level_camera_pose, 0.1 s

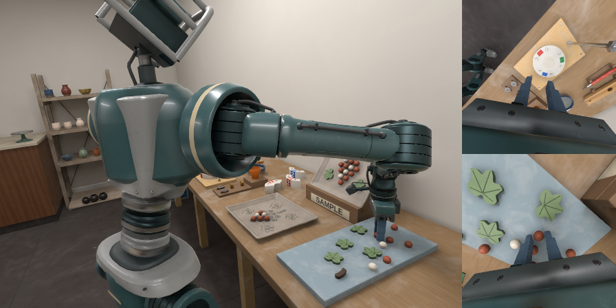R 411 493 730, 0 100 1, 31 -1 95, 25. L -160 306 1369, 1 100 0, 53 -1 85, 30. Base. Camera 528, -2 27 96, 100 8 0
R603623432500600501531499595025 L460576592501600500553499585030 B500500500

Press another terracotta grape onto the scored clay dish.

R603623432500600501531499595017
